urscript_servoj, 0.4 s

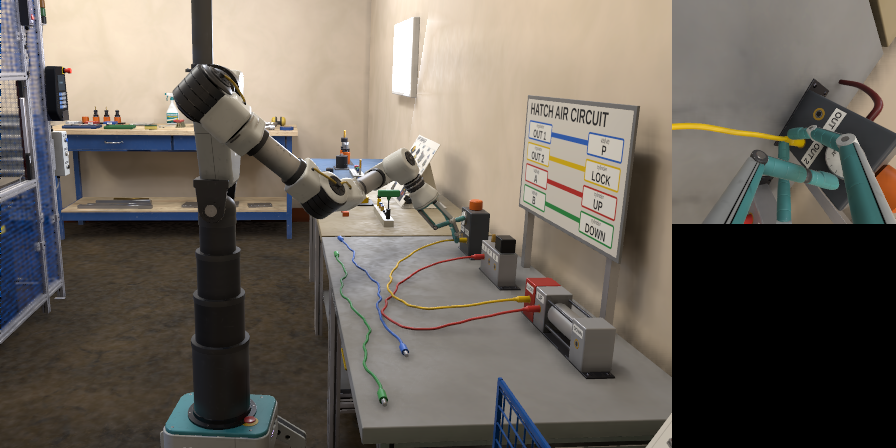R joints 46 -14 -68 64 4 -77 62, 673 237 52, 60 7 -80, 79 10 60, 41, tips 0 60 154, 11 6 199, -7 4 199. Torso joints 423. Base. Camera 402 -1666 545, -5 97 -23, 100 5 1
servoj([0.7968, -0.2518, -1.1795, 1.1239, 0.0666, -1.3471, 1.0823])
rq_move(196)
set_thumb([0.000, 0.060, 0.154])
set_index([0.011, 0.006, 0.199])
set_middle([-0.007, 0.004, 0.199])
set_torso([0.423])
set_base([0.000, 0.000, 0.0000])

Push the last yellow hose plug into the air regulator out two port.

servoj([0.7933, -0.2510, -1.1754, 1.1352, 0.0671, -1.3572, 1.0815])
rq_move(185)
set_thumb([0.000, 0.057, 0.153])
set_index([-0.011, 0.013, 0.194])
set_middle([0.015, 0.008, 0.193])
